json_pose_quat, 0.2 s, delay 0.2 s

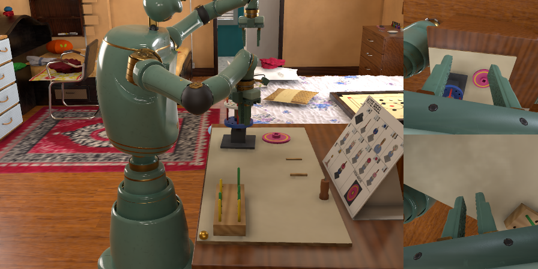R 420 -230 199, 0 1 -100, 70 -71 -1, 16. L 462 345 374, 1 0 -100, 99 -11 1, 52. Base. Camera 382 -1775 730, -7 93 -35, 100 6 -3
{"right": {"position": [0.420, -0.230, 0.199], "rotation": [0.004, -0.926, -0.378, -0.002], "gripper": 0.016}, "left": {"position": [0.462, 0.345, 0.374], "rotation": [0.004, 0.747, 0.665, 0.000], "gripper": 0.052}, "base": [0.000, 0.000, 0.000]}

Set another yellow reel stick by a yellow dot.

{"right": {"position": [0.405, -0.329, 0.184], "rotation": [0.000, -0.926, -0.378, -0.001], "gripper": 0.019}, "left": {"position": [0.462, 0.344, 0.374], "rotation": [0.003, 0.747, 0.665, 0.001]}}
